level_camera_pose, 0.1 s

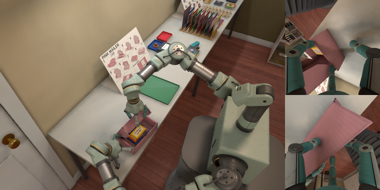R -29 949 663, 11 99 -5, 90 -12 -42, 65, tips 0 -44 147, 33 23 147, -33 19 146. L -110 1045 544, 40 78 48, -51 62 -59, 102, tips 0 58 146, 51 -31 146, -50 -32 146. Base. Camera 1105, 0 75 66, 100 0 0
R493737416511599495590488458065t500500500i500500500m500500500 L472761386540578548449562441102t500500500i500500500m500500500 B500500500

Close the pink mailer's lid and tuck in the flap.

R493737416511599495590488458062t500503500i500497500 L473763386540579547449562440098i499503501m501505501
